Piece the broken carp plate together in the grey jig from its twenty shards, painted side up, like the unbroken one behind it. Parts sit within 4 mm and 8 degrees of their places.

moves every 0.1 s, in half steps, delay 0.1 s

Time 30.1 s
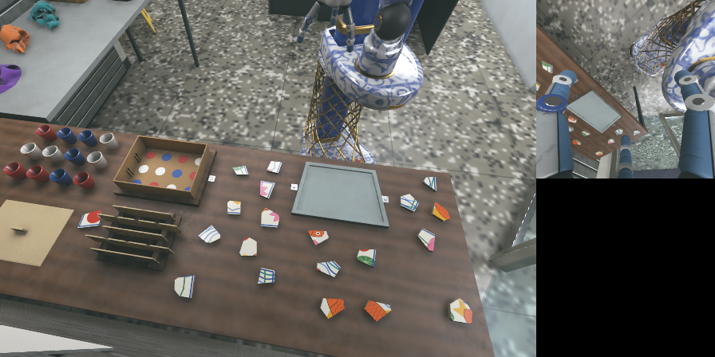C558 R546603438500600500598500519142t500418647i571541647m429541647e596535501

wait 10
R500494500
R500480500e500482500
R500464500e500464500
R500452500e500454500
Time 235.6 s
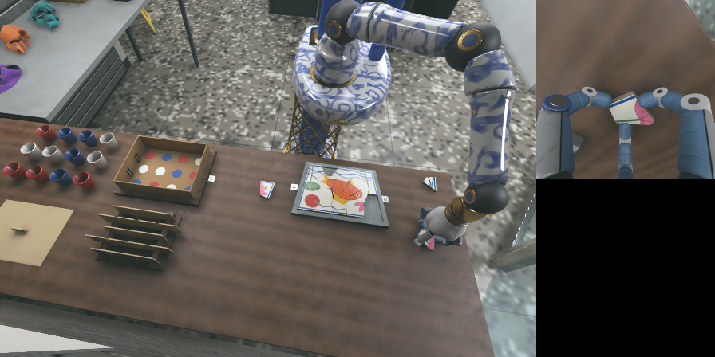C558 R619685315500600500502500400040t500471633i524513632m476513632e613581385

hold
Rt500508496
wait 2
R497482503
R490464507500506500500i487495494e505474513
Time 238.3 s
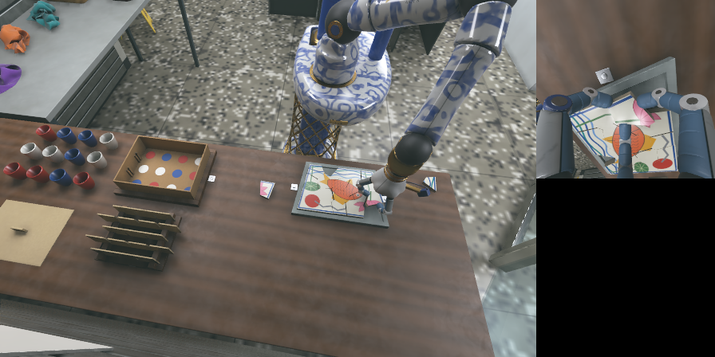C558 R586678342505600503415506448039t500472632i523512631m475514632e610560393

R501506498
R500506500
R500506500i487499494
R497506501
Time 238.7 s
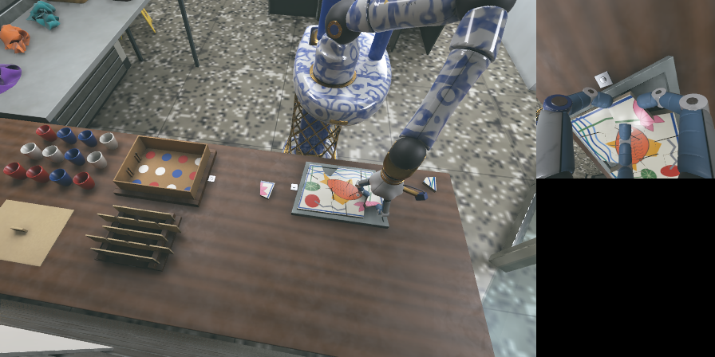C558 R586679342508600504413509451039t500472632i523512631m475514632e609561392

R497504503
hold
hold
hold
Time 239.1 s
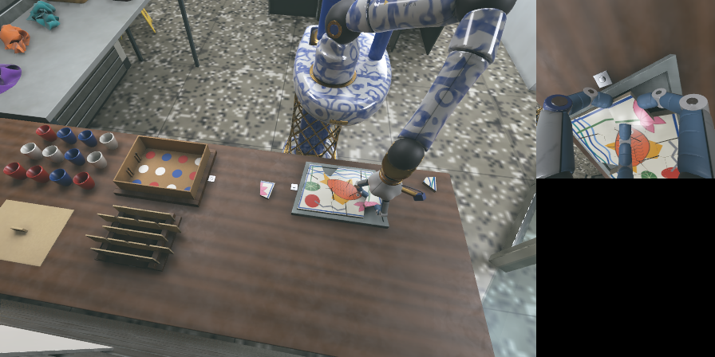C558 R586680342508600504413509451039t500472632i523512631m475514632e609561391

Rt500503498i493499497m507496497
Rt500499500i499500500m501500500
Ri501500500m499500500
Rt500498500i502501500m499501500
Rt500497500i502502500m499501501
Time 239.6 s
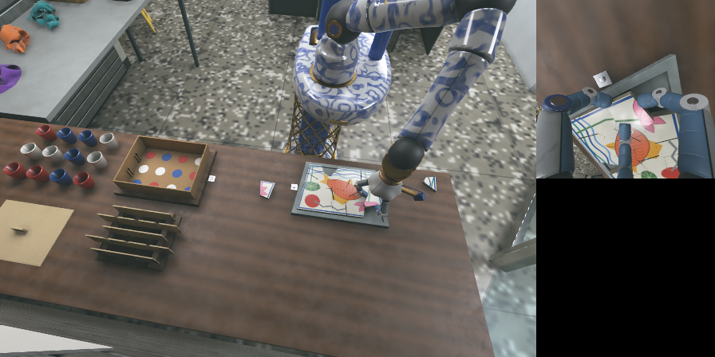C558 R586680342508600504413509451042t500471632i524513632m473514632e609561391

Rt500497500i502502500m498501502
Rt500497502i503503502
Rm499501501
Rm499502501
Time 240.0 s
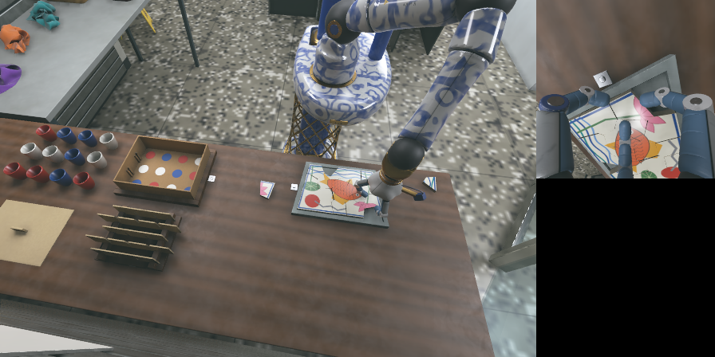C558 R586680342508600504413509451048t500467634i527515633m473515633e609561391

hold
Ri501500500m498502501
hold
R498500499
Rm498502501
hold
hold
Rm498501501
Rm498501501
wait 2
R499494502t500505499i496498499m504498500
R503488503500498500500
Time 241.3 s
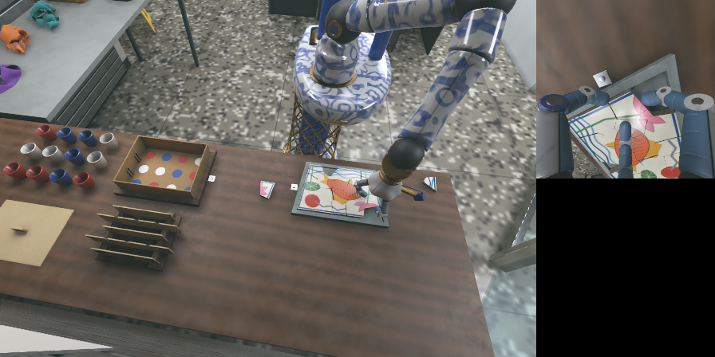C558 R585679342508600504413509451048t500468634i528515633m471516634e609560392

R517484506500490500500t500504499m504498499
R534484511500480500500i498499500m503499499e519490526
R556488521499464502500t500501499
R575494529497452503500i499500500
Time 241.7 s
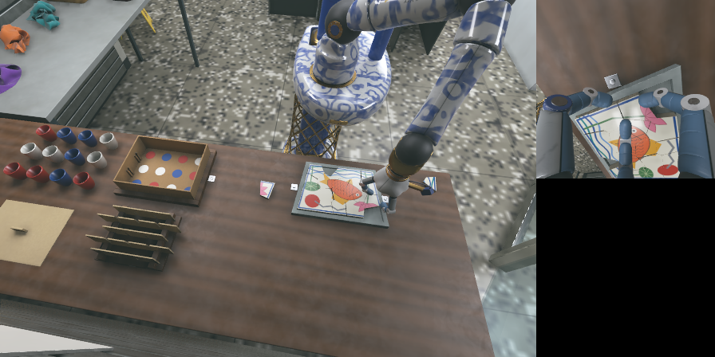C558 R594676346506600504424508435040t500472633i524513633m476514633e612558396

R585498532497440503500
R588498533497432503500
R588498533497430503500e531496549
R590500534497430503500
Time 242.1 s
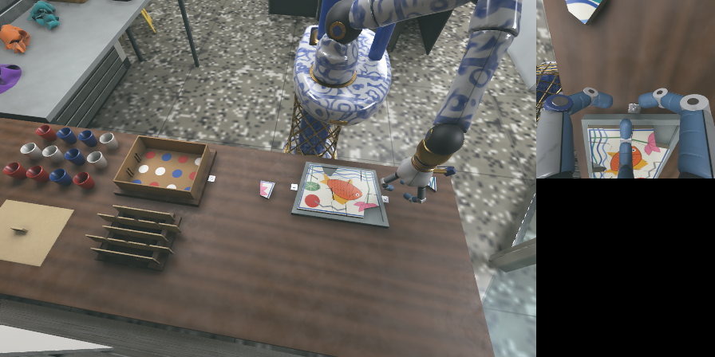C558 R610676352503600503457504410039t500472632i524514633m476514633e618556407

R590502534497430503500
R591504532496432500500
R583506531496442500500
R571508528497454501500
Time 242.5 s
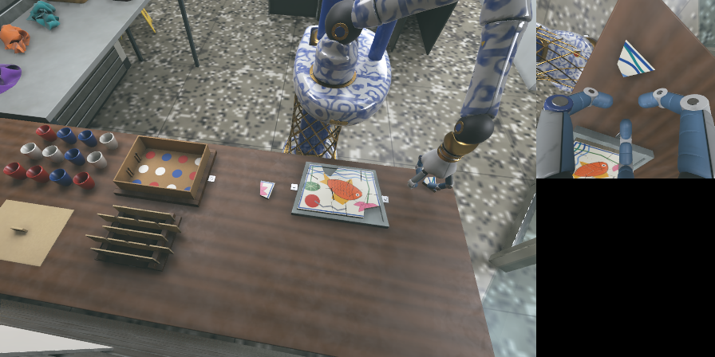C558 R628677358500600501503501400039t500472632i524514633m476514633e623556415

R550514520498470499500
R532516512498484499500
R515512507
hold
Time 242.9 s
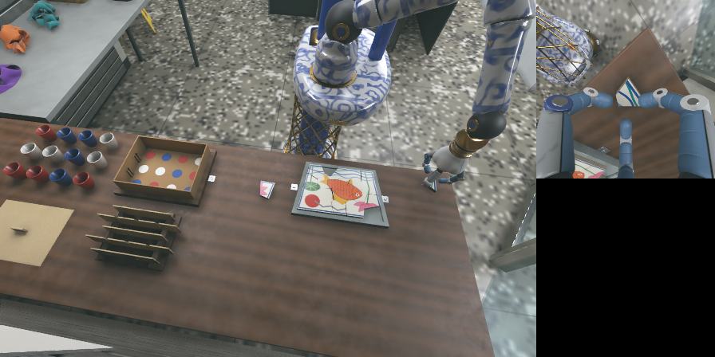C558 R636679362500600499519499402039t500472632i524514633m476514633e625558417

hold
hold
hold
R501512498
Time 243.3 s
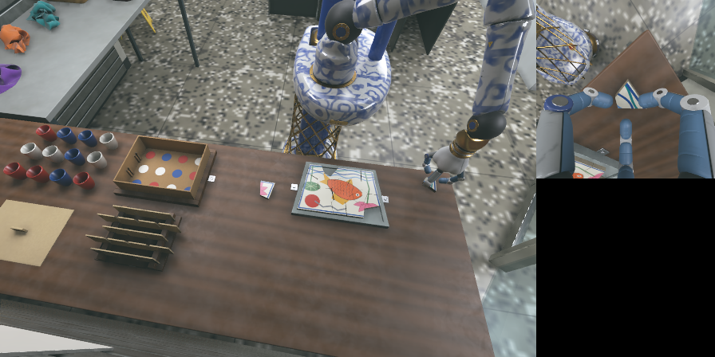C558 R636679362500600499518499402039t500472632i524514633m476514633e625558417

R501526498e509520491
R501530498e510524492
R500524500
R500514500501500498500
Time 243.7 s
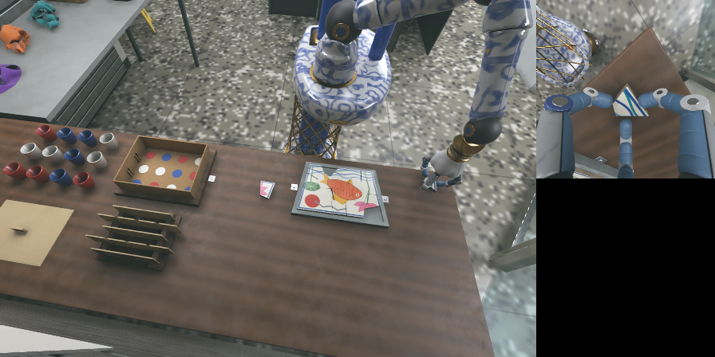C558 R637685361500600500518500402039t500472632i524514633m476514633e627562415

hold
R500500500
hold
Rt500502500i497498500m502498500
